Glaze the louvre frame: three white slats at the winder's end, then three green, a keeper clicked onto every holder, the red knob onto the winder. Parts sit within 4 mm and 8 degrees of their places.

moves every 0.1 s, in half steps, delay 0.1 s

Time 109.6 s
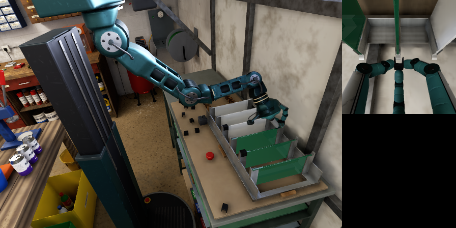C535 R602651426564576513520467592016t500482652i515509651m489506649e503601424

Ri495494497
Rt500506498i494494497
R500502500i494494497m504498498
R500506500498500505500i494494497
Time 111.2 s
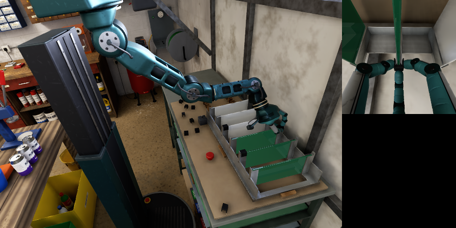C535 R602659426563577511521469593016t500482651i515509650m489507649e506598424

R493540498
R493540498
hold
hold
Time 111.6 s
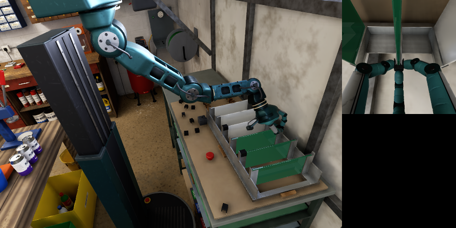C535 R602659426564576511521469593016t500482651i515509650m488507649e506598424

hold
R498524501
R500508500t500507498i492495497m505497498
R503500501t500502499i497498499m502499499
R503494501t500500499i500500499m499500500
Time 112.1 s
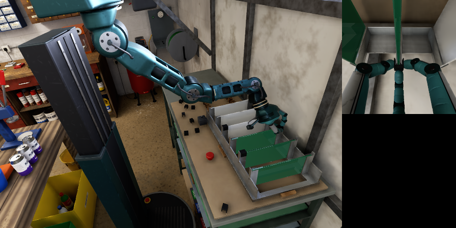C535 R602659426562578511521470593016t500482652i515509651m489506649e506598424

R503490501t500499500i501500500m498501500
R503488501t500499499i501501499m497502500
R500482500t500499499m497502500
R498476501i501501499
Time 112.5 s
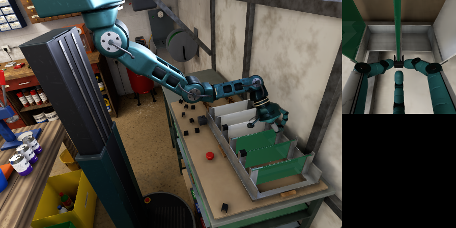C535 R602657426561578511522470593021t500479651i517510651m487508649e506598424

R496468501498498501500t500499500i501500500
R493464505496496501500t500498501i502501501m497502502
R479470512487490500500t500497501i503501502m495503503
R463480520477480502500m495503503
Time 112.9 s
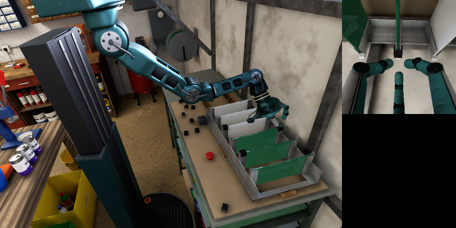C535 R601650426561579511520472594025t500478651i518511651m484509650e505599425

R443486531467470503500t500498501i502501502m496502502
R429490540459464504500i502501501
R415496548451456507500m498501500
R408498550448450510500m499501500
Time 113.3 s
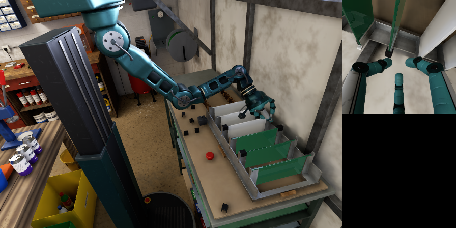C535 R590647432557582505501493600031t500475652i521512653m480512652e495607428

R404500552447446513500
R403502554448444514500
R403504554449444516500
R404504553449444518500
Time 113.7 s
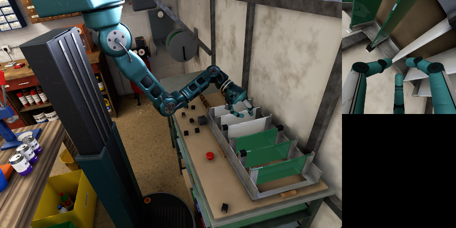C535 R567647444550586491458533584033t500475652i521512653m479512652e477615431

R405506555451444522500
R403510556451444524500
R403514554454442525500
R406518553455442529500
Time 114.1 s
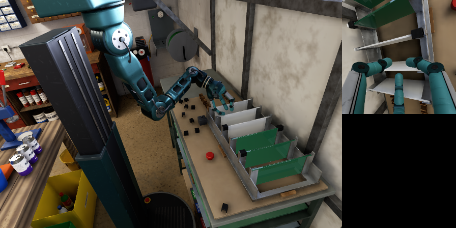C535 R546649456542588478424548544033t500475652i522512653m479512652e464619431

R408524557456442533500
R411528560457442535500
R416536562458442536500
R421544564461442539500
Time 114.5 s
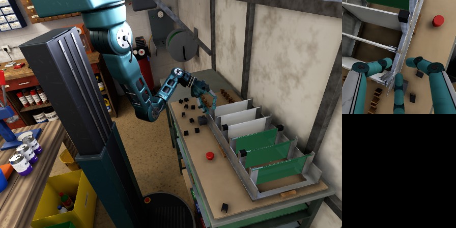C535 R526654468534587465406534492033t500475652i522512653m479512652e457621430

R429552568462442541500
R438556569464444543500
R451558564470452541500
R461556558475458537500
